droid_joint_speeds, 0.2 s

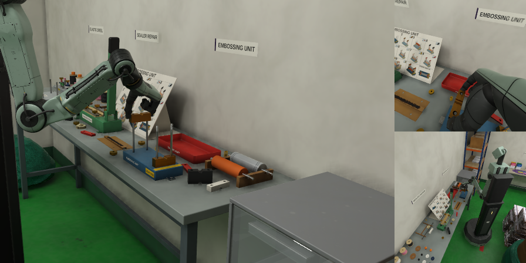R joints -23 3 125 40 -103 -10, 369 300 180, -36 21 -91, 51 86 0, 49, tips 21 10 149, 20 102 150, 8 54 76, -14 52 68. Torso joints 688. Base. Camera 1187 -993 534, -40 88 -26, 91 42 3

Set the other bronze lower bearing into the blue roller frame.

[0.00, -0.14, -0.21, -0.05, 0.27, -0.23, 0.71, 0.000, 0.000, 0.000, 0.000, 0.000, 0.000, 0.000, 0.000, 0.000, 0.000, 0.000, 0.000, 0.000, 0.000, 0.000, 0.00]
